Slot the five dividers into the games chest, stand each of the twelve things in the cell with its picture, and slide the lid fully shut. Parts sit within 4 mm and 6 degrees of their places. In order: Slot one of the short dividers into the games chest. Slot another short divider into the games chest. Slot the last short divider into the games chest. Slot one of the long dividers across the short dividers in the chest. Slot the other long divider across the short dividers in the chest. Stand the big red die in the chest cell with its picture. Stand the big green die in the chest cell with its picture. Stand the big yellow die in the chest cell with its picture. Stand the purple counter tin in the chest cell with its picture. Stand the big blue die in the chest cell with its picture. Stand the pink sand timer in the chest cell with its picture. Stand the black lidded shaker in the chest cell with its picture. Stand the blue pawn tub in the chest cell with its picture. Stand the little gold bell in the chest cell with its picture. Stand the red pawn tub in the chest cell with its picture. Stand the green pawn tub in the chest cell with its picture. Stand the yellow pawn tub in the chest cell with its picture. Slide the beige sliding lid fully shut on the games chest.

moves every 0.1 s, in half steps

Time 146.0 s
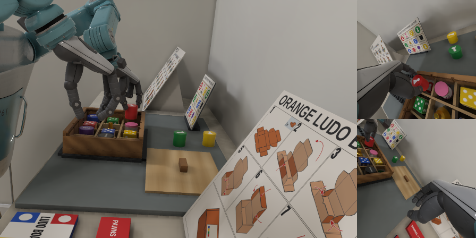C515 R464541397500600500591500542021t515529624i521565625m504565625e401524336 L466561494500600500445500416008t516456623i521406625m505460564e435491540

L500522500
hold
hold
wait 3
L503510502500498500500
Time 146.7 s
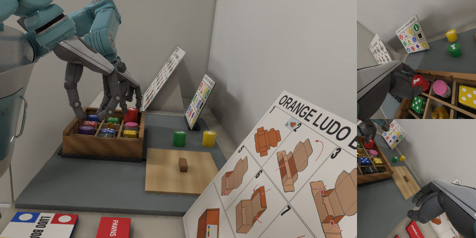C515 R464540397500600500591500542021t515529624i521565625m504565625e401524336 L466563494500600500445500416008t516456623i521406625m505460564e436492540

L506520502500494500500
L504524501
L502524501
L500522503
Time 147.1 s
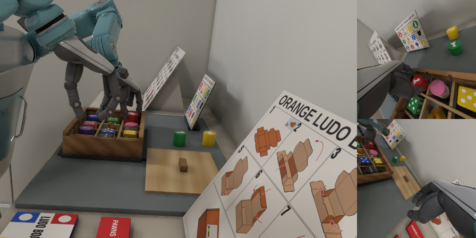C515 R464540397500600500591500542021t515529624i521565625m504565625e401524336 L467568495499600500447500415008t516456623i521406625m505460564e437495539

L502518501
L502514501
L500510500
L500506500
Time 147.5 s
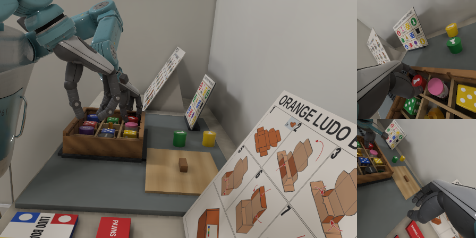C515 R464540397500600500591500542021t515529624i521565625m504565625e401524336 L467571495500600500447500415008t516456623i521406625m505460564e438497539

hold
hold
hold
Lt501507501i500498500
Lt502507501
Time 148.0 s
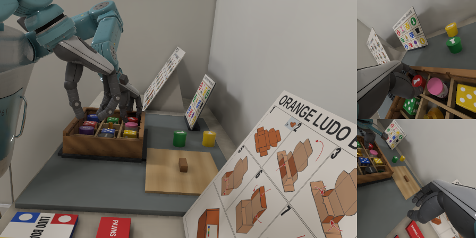C515 R464540397500600500591500542021t515529624i521565625m504565625e401524336 L467571495500600500447500415011t516459623i521405625m505460564e438497539

Lt503507501
Lt500508501i500498500
Lt498507501
Lt497505501
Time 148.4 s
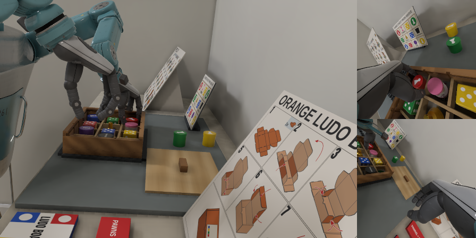C515 R464540397500600500591500542021t515529624i521565625m504565625e401524336 L467571495500600500447500415021t517468624i521403625m505460564e438497539

Lt498502500i500499500
hold
hold
L500494500
L500486500
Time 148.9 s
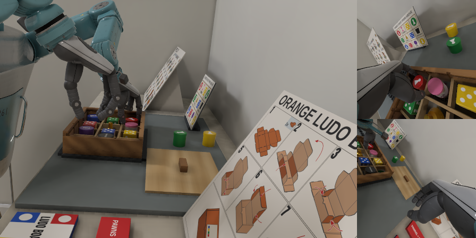C515 R464540397500600500591500542021t515529624i521565625m504565625e401524336 L467570495500600500447500415023t516469624i521403625m505460564e438497539

L497482498
L493482492
L489484476497500500500t500499500
L482486458495500503500e497488472
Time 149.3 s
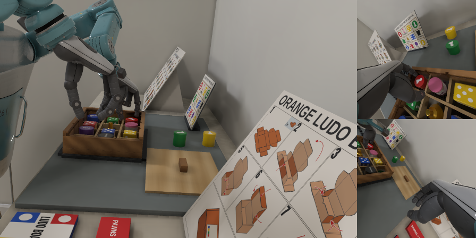C515 R464540397500600500591500542021t515529624i521565625m504565625e401524336 L465567492499600499447499415022t516468624i521403625m505460564e437495538

L475496444492500504500t500498500e501496460
L475506442492500504500
L484516462495500503500
R500500500 L496518486
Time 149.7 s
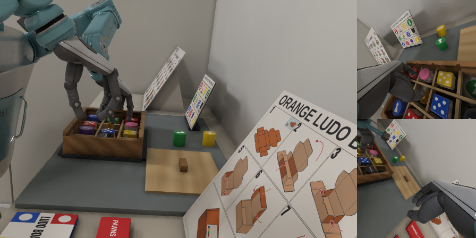C515 R464540397500600500591500542021t515529624i521565625m504565625e401524336 L461568482497600495447494415021t516467624i521403625m505460564e438495530

L499514502
L501508506
L504502508
L504500508
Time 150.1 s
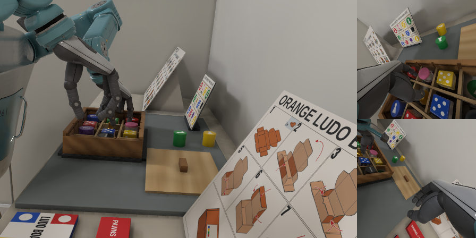C515 R464540397500600500591500542021t515529624i521565625m504565625e401524336 L461570483497600494447494415021t516467624i521403625m505460564e439496531

hold
L500498500
hold
hold
hold
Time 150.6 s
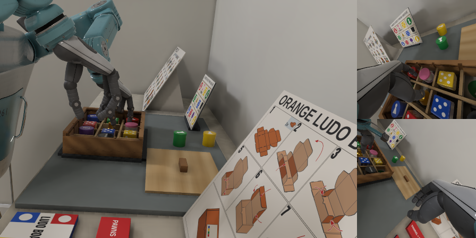C515 R464541397500600500591500542021t515529624i521565625m504565625e401524336 L462569483497600494447494415021t516467624i521403625m505460564e438496531

L500478500
L504456501500502500500
L531442499500516500500
L561446500501532498500
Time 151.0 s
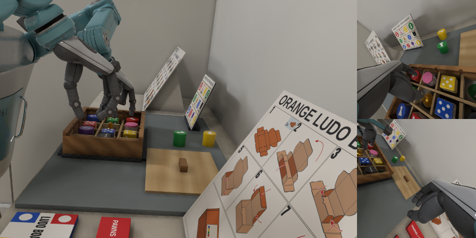C515 R464540397500600500591500542021t515529624i521565625m504565625e401524336 L464562483497600495444494418021t516467624i521403625m505460564e437493533

L590462500502548497500e496496518
L605480499504556495500e501506521
L610494500504560495500
L610504500504560495500
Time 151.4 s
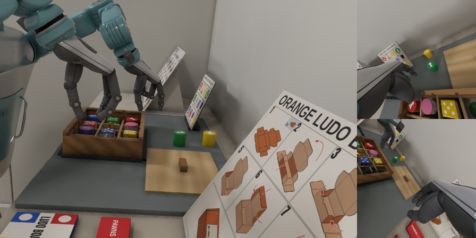C515 R464540397500600500591500542021t515529624i521565625m504565625e401525336 L484556483497600498417496444021t516467624i521403625m505460564e437495537

L604516501501556496500
L591526501499550494500
L562536499499534494500e512530507
L534542499500520497500
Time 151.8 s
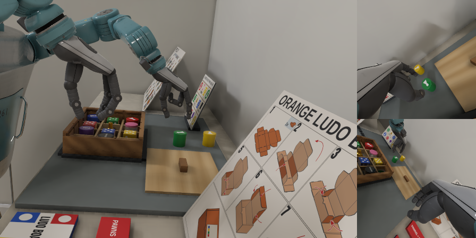C515 R464540397500600499591500542021t515529624i521565625m504565625e401524336 L503561484499600500403499475021t516467624i521403625m505460564e441503540

L512534497
L504522501
L500510500
hold
